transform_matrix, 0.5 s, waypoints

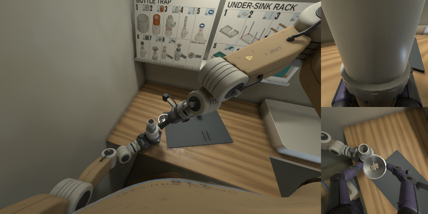R 357 -62 223, 37 36 -86, 70 -71 0, 55, tips 0 -36 146, 0 36 147. L 399 -37 26, 50 -86 -7, -86 -50 0, 1, tips 0 14 140, 0 -4 141. Base. Camera 93 -9 638, 63 -8 -77, -12 -99 0
right matrix: 0.610 0.703 0.366 0.357 0.605 -0.711 0.357 -0.062 0.511 0.004 -0.859 0.223; gripper: 0.055; thumb: 0.000 -0.036 0.146; index: 0.000 0.036 0.147
left matrix: 0.035 -0.863 0.504 0.399 -0.057 -0.505 -0.861 -0.037 0.998 0.002 -0.067 0.026; gripper: 0.001; thumb: 0.000 0.014 0.140; index: 0.000 -0.004 0.141
base: 0.000 0.000 0.000

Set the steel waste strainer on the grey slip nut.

right matrix: 0.590 0.726 0.353 0.351 0.625 -0.688 0.369 -0.047 0.511 0.003 -0.859 0.227; gripper: 0.040; thumb: 0.000 -0.034 0.146; index: 0.000 0.032 0.147
left matrix: 0.036 -0.863 0.503 0.399 -0.059 -0.505 -0.861 -0.037 0.998 0.001 -0.069 0.026; gripper: 0.000; thumb: 0.000 -0.006 0.129; index: 0.000 0.010 0.135
